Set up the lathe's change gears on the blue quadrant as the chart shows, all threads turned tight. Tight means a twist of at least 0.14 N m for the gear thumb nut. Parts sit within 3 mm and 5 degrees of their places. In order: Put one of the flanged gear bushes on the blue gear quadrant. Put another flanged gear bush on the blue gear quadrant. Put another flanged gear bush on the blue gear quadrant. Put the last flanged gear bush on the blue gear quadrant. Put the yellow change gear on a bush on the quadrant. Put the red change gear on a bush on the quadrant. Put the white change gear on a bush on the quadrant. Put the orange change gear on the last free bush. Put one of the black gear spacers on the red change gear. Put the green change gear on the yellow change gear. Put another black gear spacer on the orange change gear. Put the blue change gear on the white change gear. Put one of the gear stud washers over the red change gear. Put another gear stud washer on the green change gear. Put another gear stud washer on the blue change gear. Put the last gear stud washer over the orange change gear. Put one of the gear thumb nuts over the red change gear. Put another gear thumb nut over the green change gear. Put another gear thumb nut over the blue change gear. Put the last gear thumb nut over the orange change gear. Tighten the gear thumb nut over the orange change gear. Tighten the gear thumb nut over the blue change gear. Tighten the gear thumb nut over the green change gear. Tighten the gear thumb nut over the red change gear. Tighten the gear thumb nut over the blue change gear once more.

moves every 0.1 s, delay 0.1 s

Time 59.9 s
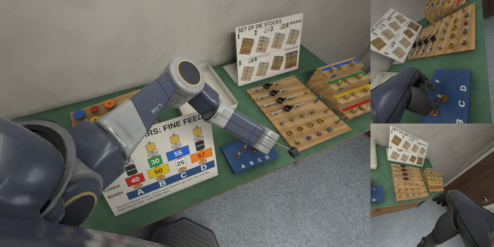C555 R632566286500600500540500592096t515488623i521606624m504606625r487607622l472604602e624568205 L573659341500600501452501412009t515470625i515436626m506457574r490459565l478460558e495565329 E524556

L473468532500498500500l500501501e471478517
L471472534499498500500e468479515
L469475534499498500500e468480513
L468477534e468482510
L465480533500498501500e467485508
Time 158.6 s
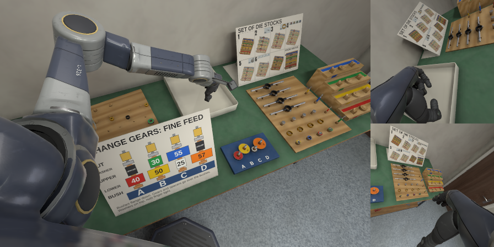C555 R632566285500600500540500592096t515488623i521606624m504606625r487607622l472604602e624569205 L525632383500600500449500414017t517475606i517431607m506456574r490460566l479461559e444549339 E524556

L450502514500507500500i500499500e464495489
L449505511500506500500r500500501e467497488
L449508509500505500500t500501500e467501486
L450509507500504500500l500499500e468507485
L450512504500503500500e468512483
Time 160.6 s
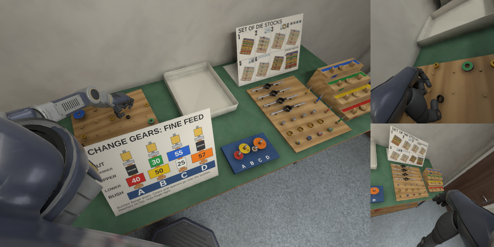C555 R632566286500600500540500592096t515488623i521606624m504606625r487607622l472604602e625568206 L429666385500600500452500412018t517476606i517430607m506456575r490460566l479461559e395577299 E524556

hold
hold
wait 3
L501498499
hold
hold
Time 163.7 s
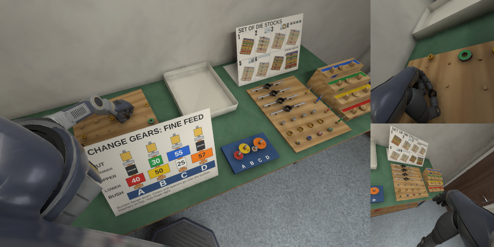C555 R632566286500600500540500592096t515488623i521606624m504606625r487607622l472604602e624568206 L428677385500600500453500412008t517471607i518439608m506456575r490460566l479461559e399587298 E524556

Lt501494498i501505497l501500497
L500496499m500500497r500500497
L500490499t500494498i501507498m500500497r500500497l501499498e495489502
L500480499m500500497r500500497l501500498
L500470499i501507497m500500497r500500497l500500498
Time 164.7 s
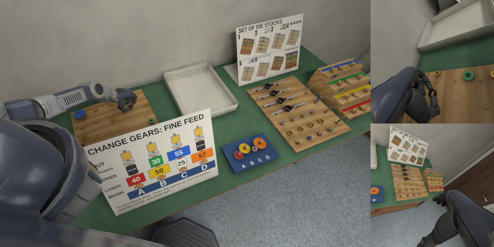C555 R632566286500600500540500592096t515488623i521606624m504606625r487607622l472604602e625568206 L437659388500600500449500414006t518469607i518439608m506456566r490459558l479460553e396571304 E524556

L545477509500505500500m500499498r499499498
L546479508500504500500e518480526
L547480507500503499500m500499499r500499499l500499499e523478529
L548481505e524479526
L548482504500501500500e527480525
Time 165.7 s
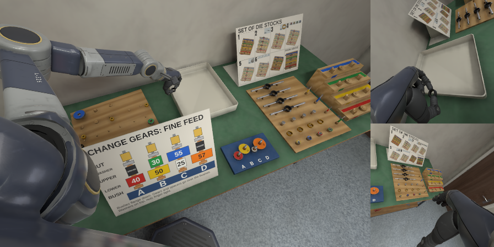C555 R632567286500600500540500592096t515488623i521606624m504606625r487607622l472604602e624569205 L489638395500600500442500419007t518469607i518439608m506455563r490458556l478458551e420549331 E524556

L550489493500495499500e539491515
L550491490500494499500
L548493487501492500500
L547496483501491500500e540503509
L547499479500490500500e543504507
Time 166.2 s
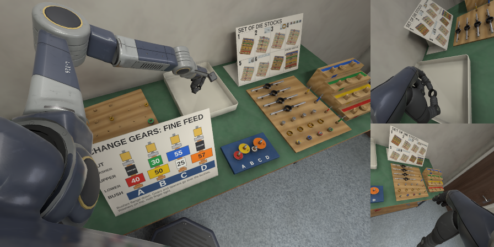C555 R632566285500600500540500592096t515488623i521606624m504606625r487607622l472604602e624568205 L516633391500600500451500413007t518469607i518439608m506455563r490458556l478458551e440545338 E524556

L545501475500489500500e542504504
L542504471500489499500e544507502
L538508468500488499500e541509499
L533511464500488500500e543513497
L528514461500488500500e539515495
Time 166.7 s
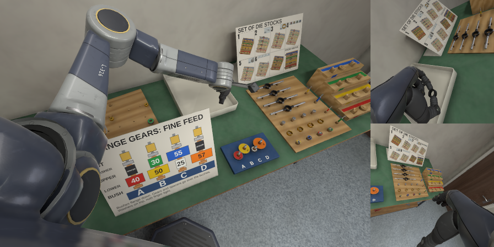C555 R632566285500600500540500592096t515488623i521606624m504606625r487607622l472604602e624568205 L541634377500600500469500405007t518469607i518439608m506455563r490458556l478458551e462547340 E524556

L523516459501488500500e538514493
L518520457500489500500e537515490
L515521455500491500500
L510523455500492500500
L505525455500492500500
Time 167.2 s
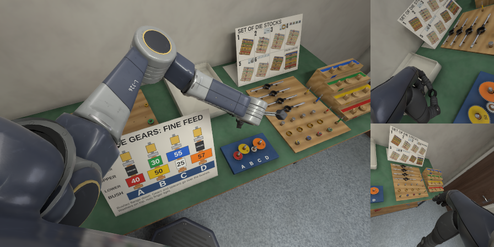C555 R632567285500600500540500592096t515488623i521606624m504606625r487607622l472604602e623569205 L554645355500600501490500401007t518469607i518439608m506455563r490458556l478458551e482556336 E524556

L502523459500493500500e524518487
L500520465500495500500
L499515473
L498510481500499500500
L498506489500499500500
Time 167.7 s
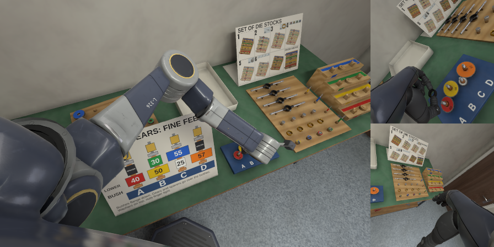C555 R632566286500600500540500592096t515488623i521606624m504606625r487607622l472604602e624568206 L556656335500600501500501400007t518469607i518439608m506455563r490458556l478458551e493565330 E524556

Lt499495497r499499500
L499500499
hold
hold
hold
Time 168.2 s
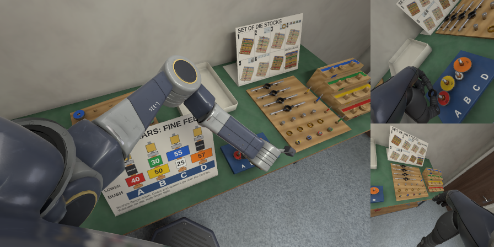C555 R632566286500600500540500592096t515488623i521606624m504606625r487607622l472604602e624568206 L555658332499600501501501400007t517469606i518439608m506455563r490457556l478458551e494566329 E524556

hold
L498499500
hold
L498499500
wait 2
L498506500
L499511500
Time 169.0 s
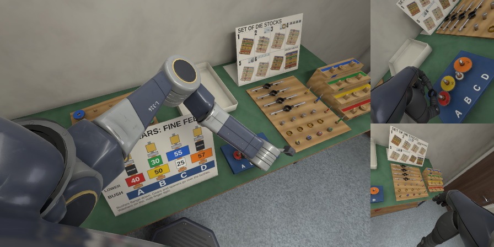C555 R632566286500600500540500592096t515488623i521606624m504606625r487607622l472604602e624568206 L555658332499600501501501400007t517469606i518439608m506455563r490457556l478458551e494566329 E524556

L499512499
L498511499e502505497
L498509500e503504497
L499508499e502504497
L499509499e501506497
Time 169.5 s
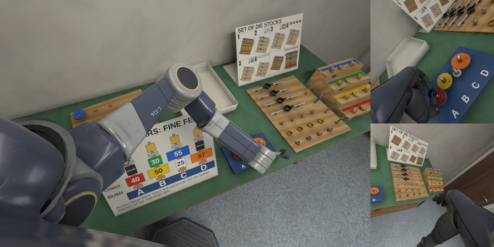C555 R632566286500600500540500592096t515488623i521606624m504606625r487607622l472604602e624568205 L555665332499600501501501400007t517469606i518439608m506455563r490457556l478458551e495570328 E524556

L498510500e501507497
L498509500e502506497
L499507499
L499506499
L499506500
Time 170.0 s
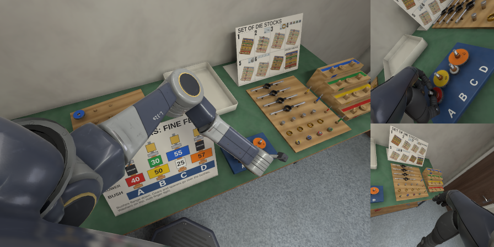C555 R632566286500600500540500592096t515488623i521606624m504606625r487607622l472604602e624568206 L555670332499600500501500400007t517469606i518439608m506455563r490457556l478458551e496573326 E524556

L499504500
L498503499
hold
hold
hold
hold
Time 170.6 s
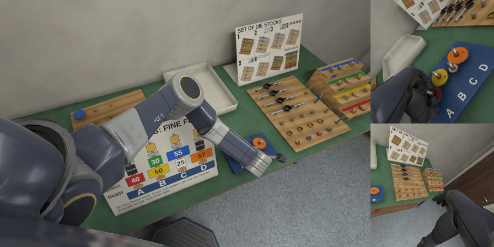C555 R632566286500600500540500592096t515488623i521606624m504606625r487607622l472604602e624568206 L555671332499600501501501400007t517469606i518439608m506455563r490457556l478458551e496574326 E524556

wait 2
Lt500498499i501504498
Lt500501500i500501500
Lt500502500i500499500
Lt500503501i500497500
Lt500504501i500496500
L499500500t499504500i499496500
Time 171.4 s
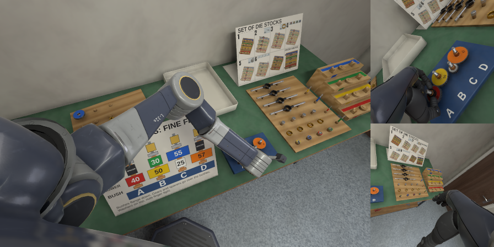C555 R632566286500600500540500592096t515488623i521606624m504606625r487607622l472604602e624568206 L555672332499600501501501400011t517471607i518437608m506455563r490457556l478458551e496575325 E524556

Li499496500
Lt500501499
L499496499
L499489500t500499500
L499479501i500499500m500501503r500501502l500501502
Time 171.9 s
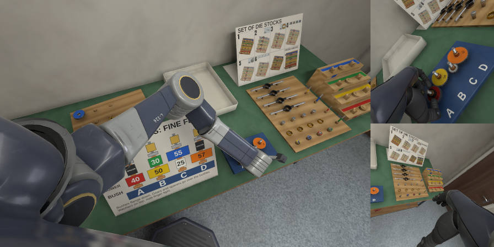C555 R632566286500600500540500592096t515488623i521606624m504606625r487607622l472604602e624568206 L555671332499600501501501400016t517474606i517432608m506455563r490457556l478458551e496574326 E524556

L500470504i500500501m500500506r500503504l500501503e495480509
L502463512500501500500i500501500m500500506r500502507l501503504e493473511
L504460524500502500500m500500506l501501505e489474512
L503460534500503500500m500501505r500500504e484473513
L498462539499503500500t501500500m500501504l500500503e481475513
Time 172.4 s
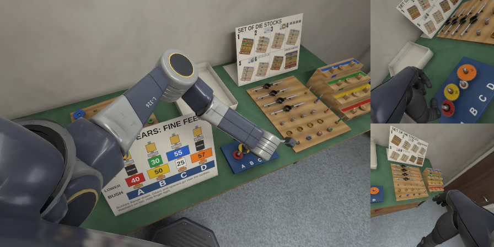C555 R632566286500600500540500592096t515488623i521606624m504606625r487607622l472604602e624568206 L557653340500600501499501400015t517474606i517433608m506456571r490459563l478461556e492564331 E524556

L493464540499503500500r500500502e478476512
L487467540500503500500l500500502
L480470540501503499500l501500501
L473473539500503499500e467481510
L467476537500503500500
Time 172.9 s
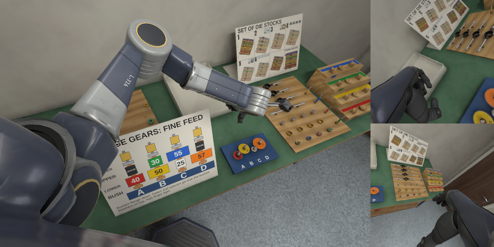C555 R632567286500600500540500592096t515488623i521606624m504606625r487607622l472604602e624569205 L550635362500600500493500400014t518474606i517433608m506457574r490459566l479461559e479552337 E524556

L462481534500503500500
L458486531500504500500e458488504
L453490527500505500500e456487501
L450495522500506500500e452490498
L448501519500507500500e452494495
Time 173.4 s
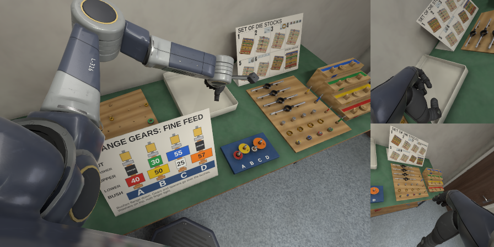C555 R632566285500600500540500592096t515488623i521606624m504606625r487607622l472604602e624569205 L528627379500600500485500401014t518474606i517433608m506457574r490459566l479461559e456542340 E524556

L447506515500509500500e452497492
L447510511500511500500e455500490
L448514508500512500500e456501487
L449518504500513499500e462502486
L451521501500514499500
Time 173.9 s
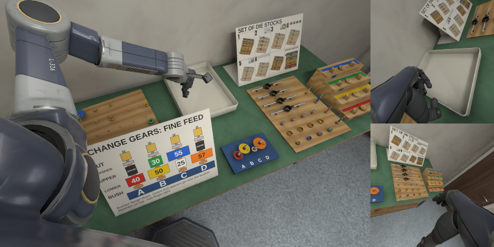C555 R632566285500600500540500592096t515488623i521606624m504606625r487607622l472604602e624569205 L501632386500600500466500406014t518474606i517433608m506457574r490459566l479461559e431541335 E524556

L453524499500515500500e468509485
L459524497500515500500e472516486
L467522495500513500500e477516487
L472520495500512500500e484513490
L475519495500512500500e481523488
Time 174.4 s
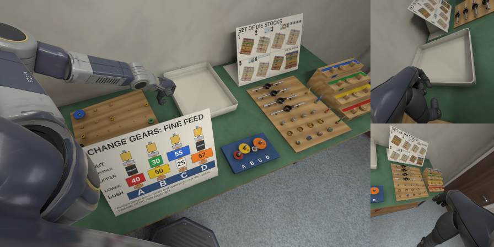C555 R632566286500600500540500592096t515488623i521606624m504606625r487607622l472604602e624568205 L479644385500600500443500418014t518474606i517433608m506457574r490459566l479461559e414546327 E524556

L477519495500513501500e475542479
L478520494500514501500e474555471
L476523493500515500500e481559468
L473527491500516500500e490554470
L476527490501516500500e498542477
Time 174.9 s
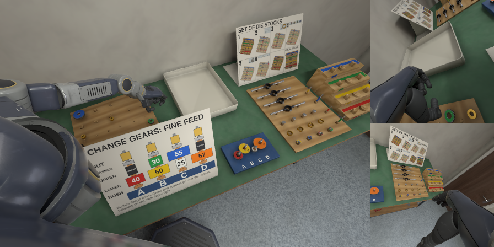C555 R632566286500600500540500592096t515488623i521606624m504606625r487607622l472604602e624568205 L466656383500600499424500435014t518474606i517433608m506457574r490459566l479461559e402568314 E524556

L481523491501515500500
L487517493500512500500
L491512495500509500500
L495506497
L498502498
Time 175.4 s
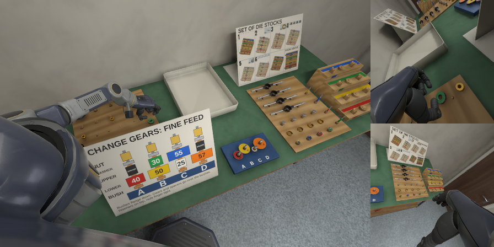C555 R632566286500600500540500592096t515488623i521606624m504606625r487607622l472604602e624569205 L458667379501600500412500453014t518474606i517433608m506457574r490459566l479461559e403584306 E524556

hold
hold
hold
Le499488509
L500499500500501500500e499479514
Le500477514
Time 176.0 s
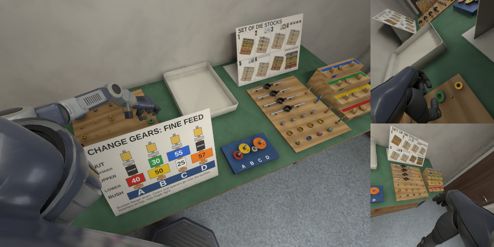C555 R632566286500600500540500592096t515488623i521606624m504606625r487607622l472604602e624569205 L458667379500600500412500453014t518474606i517433608m506457574r490459566l479461559e403583307 E524556

L499500499e502479514
Le503480513
Le504482512
Le504485510
L499499499
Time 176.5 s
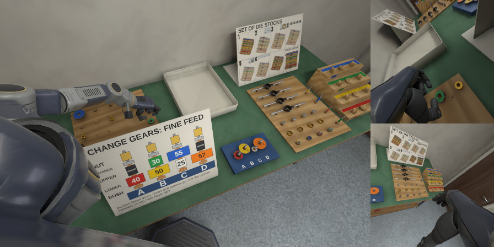C555 R632566286500600500540500592096t515488623i521606624m504606625r487607622l472604602e624569205 L458667379500600500411500453014t518474606i517433608m506457574r490459566l479461559e403571314 E524556

hold
hold
L500504499t499503500i499497500
L500509499t499507500i499493500
L500511500e504515498
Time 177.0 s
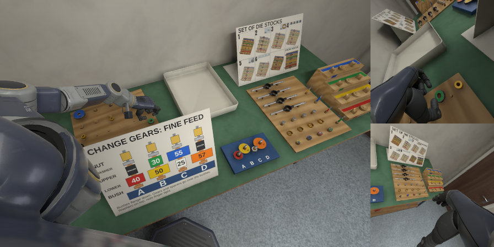C555 R632566286500600500540500592096t515488623i521606624m504606625r487607622l472604602e624568205 L458668379500600500412500453017t517475606i517431608m506457574r490459566l479461559e404570316 E524556

L499510500e503515497
L499510499e503513497
L499510499e504513497
L499510499e504513497
L500510499e505513498
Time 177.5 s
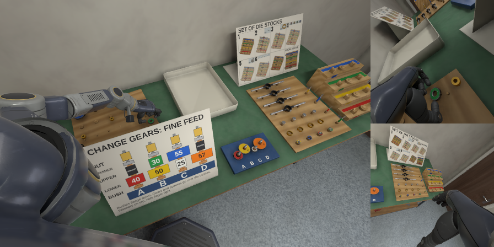C555 R632566286500600500540500592096t515488623i521606624m504606625r487607622l472604602e624569205 L457674379500600500412500453024t517480606i516426608m506457574r490459566l479461559e406577314 E524556

L500507500e504509499
L500505499e503505500
Le502503500
hold
hold
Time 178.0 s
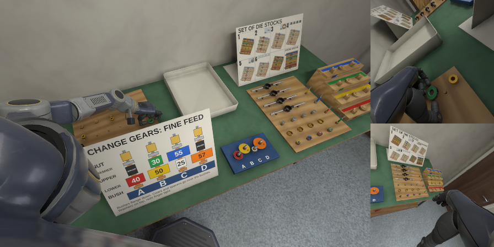C555 R632566286500600500540500592096t515488623i521606624m504606625r487607622l472604602e624569205 L457677379500600500411500453024t517480606i516426608m506457574r490459566l479461559e407582313 E524556

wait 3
L500500499i500501500
hold
hold
L500500499t500496500i500505500
hold
Li500505500
Lt500497500i500505500
Li501505500
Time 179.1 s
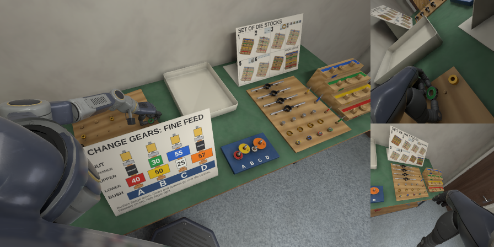C555 R632566286500600500540500592096t515488623i521606624m504606625r487607622l472604602e624569205 L458678379500600500411500453018t517477606i517431607m506457574r490459566l479461559e407582313 E524556

Lt501497500i501505500
Lt500501500i500501500
Lt500498499i500502499m500500499r500500499l500500499
Lt500495498i500504498m500500497r500500497l500500497
Li501505498
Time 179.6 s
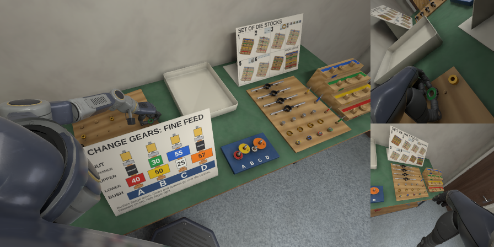C555 R632566286500600500540500592096t515488623i521606624m504606625r487607622l472604602e624569205 L458678379500600500411500453014t517475606i517435607m506457573r490459565l479461559e407582313 E524556

L500496499t501494498i501507498m500500497r500500497l501499497
L500490499m500500497r500500497
L499481499m500500497l501499498
L500470499t500495498m500500497r500499497l500500498
L506462501e492468507
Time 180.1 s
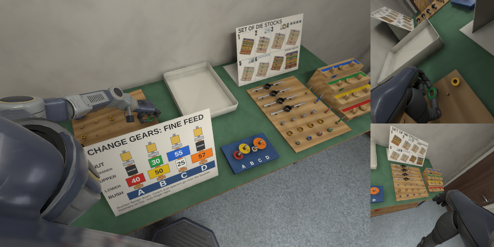C555 R632566286500600500540500592096t515488623i521606624m504606625r487607622l472604602e624569205 L458672379500600500412500453013t518473607i517434608m506457568r490459561l479460554e405579313 E524556

L517458504m500500497r500499497l500500498
L527458507500499501500
L532460508500498501500
L535463508500498500500m500499498r500499498l500499499e517467521
L537465509500498499500e521467521
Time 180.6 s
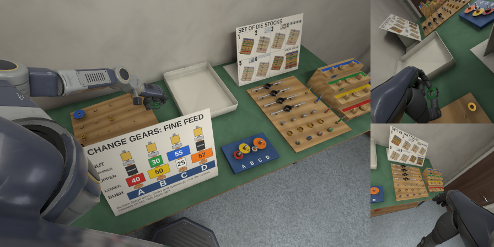C555 R632566286500600500540500592096t515488623i521606624m504606625r487607622l472604602e624568205 L470650383499600500412499452013t518473607i517434608m506456565r490458557l479460552e405560319 E524556

L539466508500497499500
L540467508500496500500
L541470507500496500500
L543472506500495500500e532477515
L545475504501494500500e537476514
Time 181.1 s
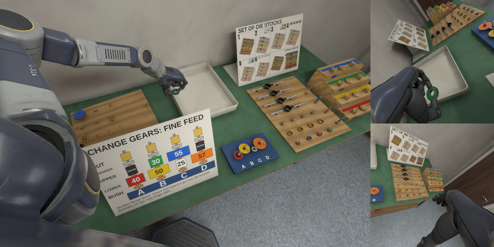C555 R632566286500600500540500592096t515488623i521606624m504606625r487607622l472604602e624569205 L492633388500600500416499446013t518473607i517434608m506455563r490458556l478459551e419542330 E524556

L546478502501493499500e541475512
L548482499500492499500e543479510
L549487495500491500500e547484509
L549494490500489500500e551484506
L547501485500487500500e555486502
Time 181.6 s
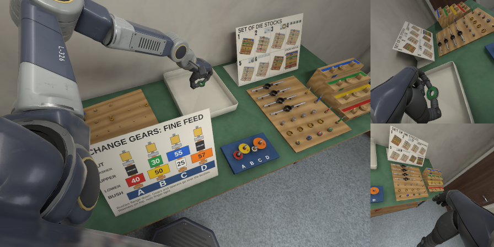C555 R632566285500600500540500592096t515488623i521606624m504606625r487607622l472604602e624569205 L518624388500600500425500434013t518473607i517434608m506455563r490458556l478459551e441530335 E524556

L544507480501486500500e554491499
L539512477501486499500e546500499
L534515474500486499500e534513502
L531520471500486500500e524528506
L529524469500486499500e519541508
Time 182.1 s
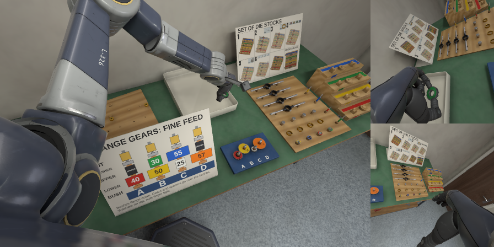C555 R632566285500600500540500592096t515488623i521606624m504606625r487607622l472604602e624569205 L540630376499600500443499418013t518473607i517434608m506455563r490458556l478459551e465527336 E524556

L526527468501486499500e519546506
L523528466501486500500e521547502
L522528464500486500500e529539496
Re500499500 L520530463500487499500e536530490
L518530463501487499500e537527486
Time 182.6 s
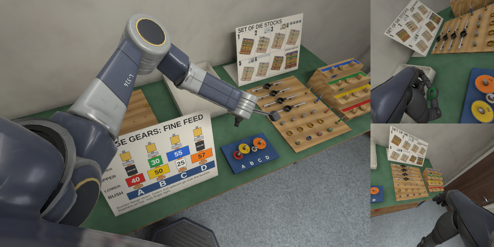C555 R632567285500600500540500592096t515488623i521606624m504606625r487607622l472604602e624569205 L555645357500600500466500406013t518473607i517434608m506455563r490458556l478459551e478550337 E524556

L515529465500488500500t499495498i502508497r500499500l500499500e534527484
L512525470500490500500e530524483
L508519476500492500500
L505514483500494500500
L502509489500496500500
